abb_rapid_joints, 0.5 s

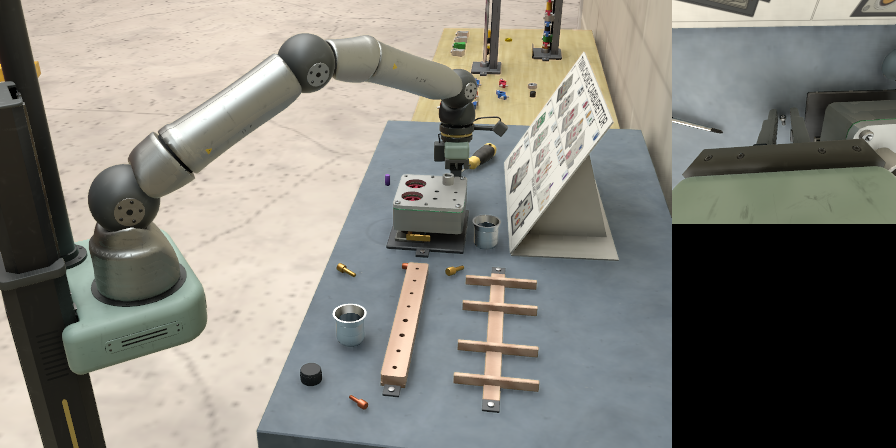R joints 4 56 13 60 -18 70 -137, 702 -3 20, -6 -11 -99, -53 -84 13, 18. Torso joints 477. Base. Camera -150 -1234 746, 37 80 -47, 90 -44 -4
MoveAbsJ [4.3,56.2,12.9,59.6,-18.1,69.9,-137.1], vmax, fine, tool0;
g_MoveTo 17.8;
Set_torso [477.3];
Set_base [0.0,0.0,0.0];

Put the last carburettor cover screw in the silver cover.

MoveAbsJ [4.3,56.6,12.8,59.8,-18.2,69.3,-137.0], vmax, fine, tool0;
g_MoveTo 0.0;
Set_base [-0.1,-0.1,0.0];
